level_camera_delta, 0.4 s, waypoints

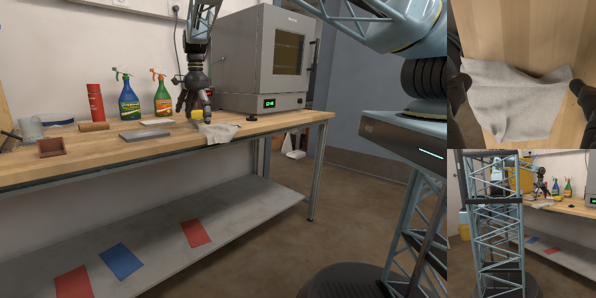R -110 138 889, -1 100 0, -57 -1 82, 138, tips 0 -82 176, 30 124 157, 0 79 178, -30 125 157. Camera 1053, 0 30 95, 100 0 0

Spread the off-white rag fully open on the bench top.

R501527499500501500499t500501500i500500500r500500500
